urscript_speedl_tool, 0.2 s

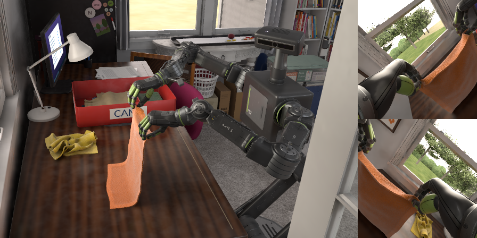R -145 650 1376, -40 88 -25, -74 -48 -47, 1, tips 19 42 122, 21 60 125, 4 57 125, -13 54 122, -27 55 109. L -79 651 1141, -47 88 6, 87 48 -11, 1, tips 14 -43 121, 21 -59 125, 4 -59 124, -12 -54 122, -28 -56 109. Base. Camera 956, 2 45 89, 100 -5 0

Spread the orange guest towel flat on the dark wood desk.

speedl(in_tool([0.036, -0.174, 0.059, 0.26, 0.06, -0.10]), a=5) # right
rq_move(255) # right
set_thumb([0.000, 0.000, 0.000]) # right
set_index([0.000, 0.000, 0.000]) # right
set_middle([0.000, 0.000, 0.000]) # right
set_ring([0.000, 0.000, 0.000]) # right
set_little([0.000, 0.000, 0.000]) # right
speedl(in_tool([0.054, 0.167, 0.062, -0.19, 0.05, 0.14]), a=5) # left
rq_move(255) # left
set_thumb([0.000, 0.000, 0.000]) # left
set_index([0.000, 0.000, 0.000]) # left
set_middle([0.000, 0.000, 0.000]) # left
set_ring([0.000, 0.000, 0.000]) # left
set_little([0.000, 0.000, 0.000]) # left
set_base([0.000, 0.000, 0.00])
